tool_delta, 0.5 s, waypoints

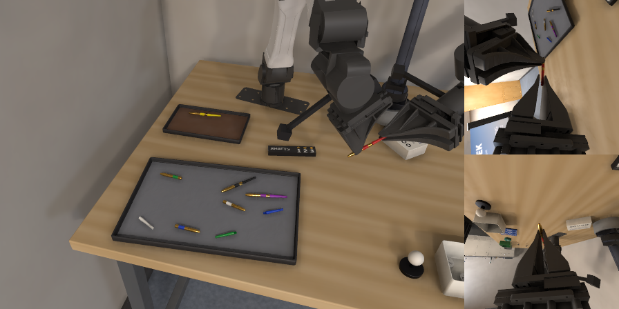R 231 476 582, 59 81 0, -19 14 97, 5. L 288 454 600, -80 44 -42, 39 90 20, 9. Camera 1398, 0 64 77, 100 0 0

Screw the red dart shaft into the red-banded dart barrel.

R500499500500500500496 L499501500500500502491
